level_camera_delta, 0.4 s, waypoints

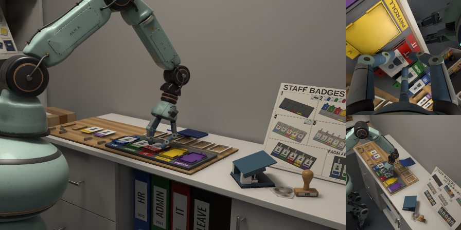R -53 427 1381, -28 92 -26, -95 -23 21, 40, tips 0 -30 146, 19 11 144, -26 20 146. Base. Camera 477, 0 23 97, 100 -2 0

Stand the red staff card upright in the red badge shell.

R502503498504500495485t500506498i500499499m506492497 B500500500
